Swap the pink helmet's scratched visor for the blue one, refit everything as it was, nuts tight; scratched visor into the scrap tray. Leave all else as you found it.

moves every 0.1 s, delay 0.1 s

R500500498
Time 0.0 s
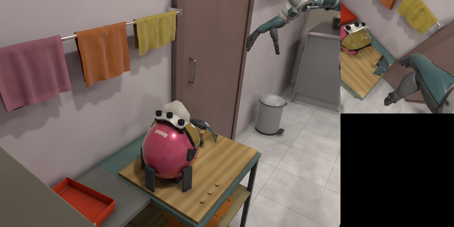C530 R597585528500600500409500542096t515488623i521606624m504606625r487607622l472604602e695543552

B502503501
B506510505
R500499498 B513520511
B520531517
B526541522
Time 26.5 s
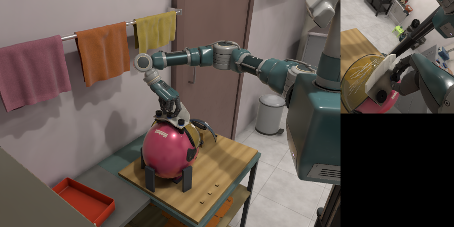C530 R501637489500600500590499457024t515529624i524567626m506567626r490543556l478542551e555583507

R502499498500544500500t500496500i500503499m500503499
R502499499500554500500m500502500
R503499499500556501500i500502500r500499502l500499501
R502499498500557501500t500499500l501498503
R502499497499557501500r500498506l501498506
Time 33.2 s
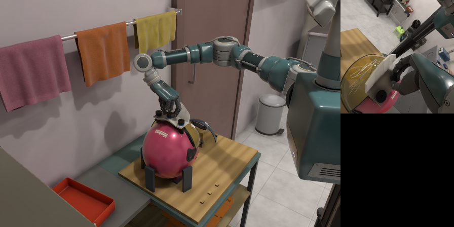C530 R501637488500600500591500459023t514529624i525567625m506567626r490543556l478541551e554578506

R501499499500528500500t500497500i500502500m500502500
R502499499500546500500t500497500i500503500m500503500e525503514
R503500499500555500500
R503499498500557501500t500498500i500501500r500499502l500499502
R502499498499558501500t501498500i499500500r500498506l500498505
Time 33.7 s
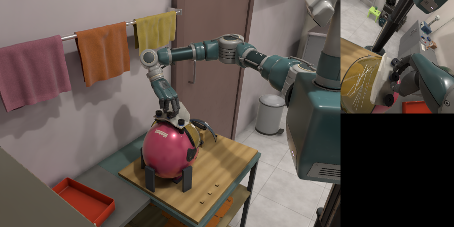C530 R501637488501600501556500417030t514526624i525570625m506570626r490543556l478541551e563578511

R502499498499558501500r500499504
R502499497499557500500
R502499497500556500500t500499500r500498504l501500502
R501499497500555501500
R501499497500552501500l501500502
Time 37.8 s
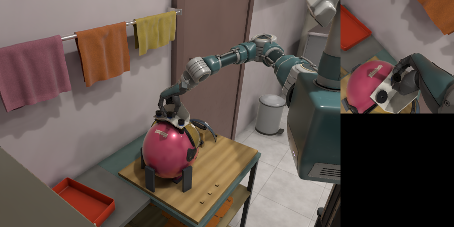C530 R501638487501600501405501532018t516531623i523563625m506565625r490540560l479540554e595580520

R501499500500457500500t500511497i499495499m500493498l500501498
R500499500500459501500t500507498i499497499m500495498r500501498l500501498e508499499
R500499500500460501500t499506498m500496498r499501498
R500499501499460501500t499505499i500498500m499497499l500501499
R500499500499458500500t499508498i500497499m499496499r499502499
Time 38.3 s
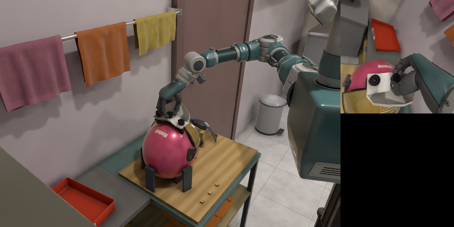C530 R501638487501600501409501459021t516529624i523563625m507565625r490541556l478541551e601580520

R499499500500455500500t500513496i499495498m500494498e475497498
R499499500500451500500r500501500
R498499500500447500500t499514497i499494499m500493498
R498499499500444500500t499516495i499492498m499491497
R498499499500443500500t499517495
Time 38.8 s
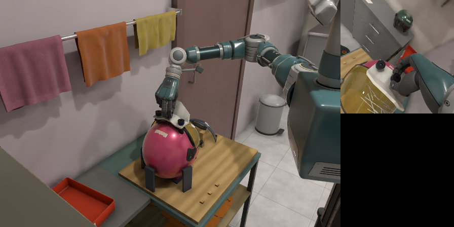C530 R501637488500600501470501405020t516530624i524564625m507565625r490543556l478542551e587580519

R499499499500442500500t499513496i499493498m500492497e447494483
R499499499501442499500t499510497i499494498m500493497
R499499499501443499500t499509498i499495499m500493498
R499499499501443499500t498508498m500494498e460497479
R500499499501444500500t499507498i499495499
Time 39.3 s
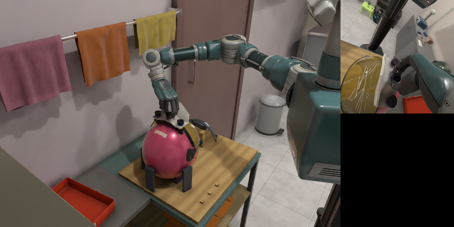C530 R501637488500600500564500423020t515530624i524564625m506566625r490543556l478542551e563578511

R500499499501461499500t499506498i499496499
R500499499500482499500t500505499i499497499
Rm500495498
Rm500494498
Rt501506498
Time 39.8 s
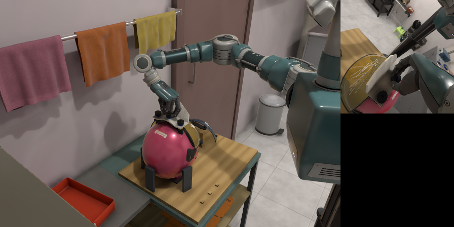C530 R500637488500600499592500460021t514530624i524564625m507566625r490543556l478542551e554577506

hold
Rm499495498
R501499499501501500500t500502500i500499500m500498500
R501498499501502500500t500500501i500501500m501500500
Rt500499500m500501500
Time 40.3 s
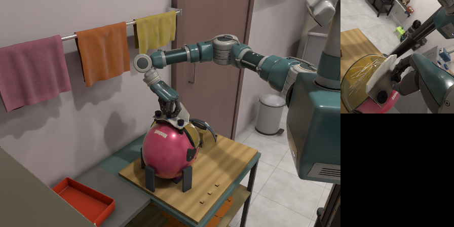C530 R501637488500600500591500459022t514529624i524564625m507567626r490543556l478542551e554577506

R500498498500503500500t500498500i500502500m500502500
R501498498500518500500t500497500i500502500m500502500e507499504
R502499498500539501500t500496500i500504500m500503500
R503499499500553501500e531503518
R502499499499557500500m500501500
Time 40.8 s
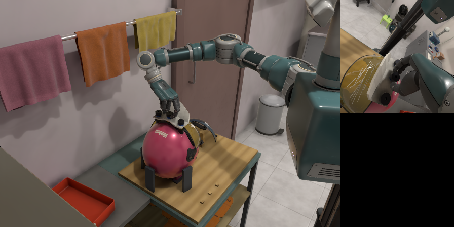C530 R500637488500600501571501429030t514525624i524569626m507571626r490543556l478542551e557577508

R502499498499557500500i500501500r500499501l500499501
R502500497499556500500t500499500m500499499r500500503l500500503e547502517
R502499497500556501500r500499504l501498505
R501499497500557501500r500498507l500499503
R502498497499555501500t501499500l501498505
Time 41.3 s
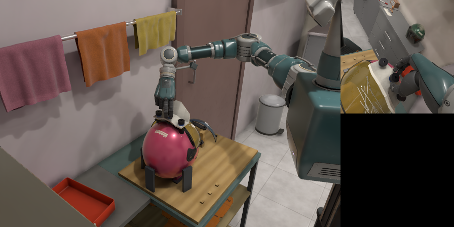C530 R501637488501600501478501402032t514524624i524570626m507570625r490542560l478540555e580579517

R502499498499552501500r500499505
R501499498500548501500r500500502
R500499497500544501500r500500501l500500501
R501499497500541501500l500500501
R501500497500541500500
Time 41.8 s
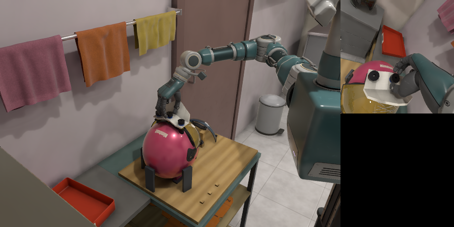C530 R501637488500600501412501453032t515523624i524570626m507570625r490540566l478539559e599580520

R501500498500541500500
R500499498499541500500e497496499
R500499498500543501500
R500499498500547500500
R500500498500551500500e463492496
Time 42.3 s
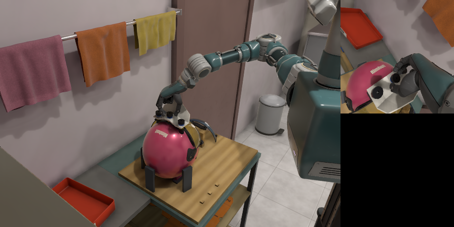C530 R501637487500600500403500524032t515523624i524570626m507570625r490540566l478539560e599579520

R499500499500554500500
R499499499500556500500
R500499498500558500500e443492485
R501499498501546499500
R501499498501524499500
